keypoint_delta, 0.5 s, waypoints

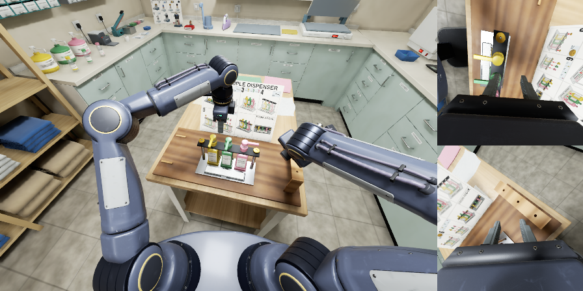R 263 453 351, 27 82 50, 53 31 -79, 42. L 12 429 469, 0 100 9, 15 -9 99, 46. Base. Camera 673, 0 77 64, 100 0 0

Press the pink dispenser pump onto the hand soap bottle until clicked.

R575493517475532462451525447 L591508457506506480496496481 B500500500
